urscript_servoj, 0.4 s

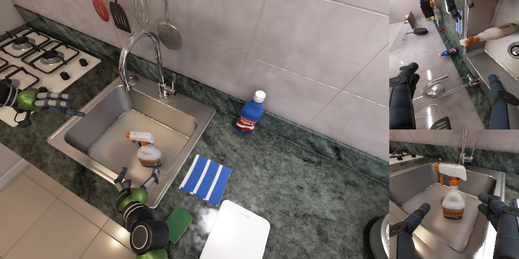R joints -39 6 84 57 -39 35, 549 207 63, 81 47 -35, 54 -84 11, 90, tips 0 -54 145, 12 53 147, -12 53 146. L joints 46 29 79 40 -102 -107, 585 464 199, 48 -84 -26, 17 38 -91, 126, tips 0 75 145, 12 -74 146, -12 -74 147. Torso joints 726. Camera 427 -45 694, 49 22 -85, 48 -87 5
servoj([-0.6785, 0.0980, 1.4733, 1.0014, -0.6789, 0.6123]) # right
rq_move(73) # right
set_thumb([0.000, -0.054, 0.145]) # right
set_index([0.012, 0.053, 0.147]) # right
set_middle([-0.012, 0.053, 0.146]) # right
servoj([0.8106, 0.5130, 1.3807, 0.6905, -1.7758, -1.8664]) # left
rq_move(0) # left
set_thumb([0.000, 0.075, 0.145]) # left
set_index([0.012, -0.074, 0.146]) # left
set_middle([-0.012, -0.074, 0.147]) # left
set_torso([0.726])

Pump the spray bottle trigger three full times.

halt
